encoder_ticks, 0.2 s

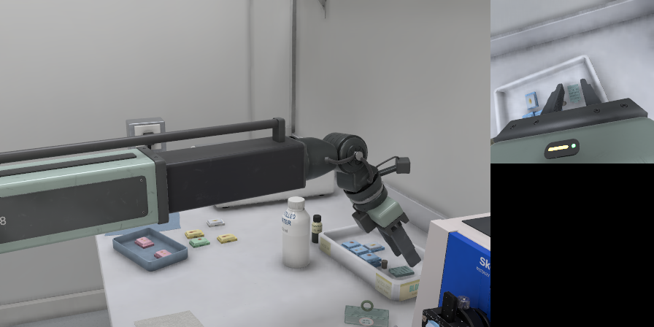R joints 36 219 -6 -57 -168, 747 -534 57, 38 -39 -83, -72 -70 0, 39. Torso joints 571. Camera -274 -714 532, 85 44 -28, 45 -89 -1
2456,219,1974,1397,133,39,571

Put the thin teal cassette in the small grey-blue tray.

2462,247,1997,1318,112,39,572
